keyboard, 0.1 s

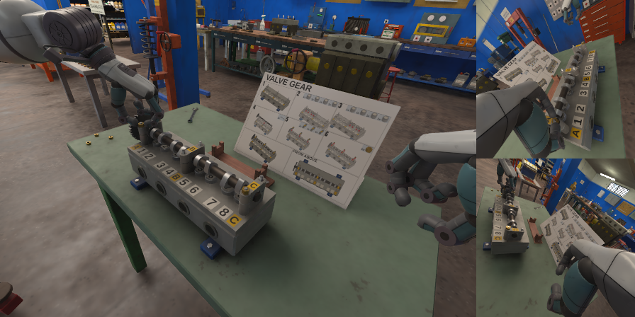R 263 228 205, -1 100 -1, -10 1 100, 10, tips 24 37 133, 26 80 135, 9 54 92. L -250 288 545, -1 100 0, -100 -1 -3, 4, tips 26 -41 133, 26 -76 136, 9 -54 88. Base. Camera 448, 4 58 82, 100 -6 0

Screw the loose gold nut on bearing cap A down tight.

R> x1 L> a1 q8 middle 0 0 1
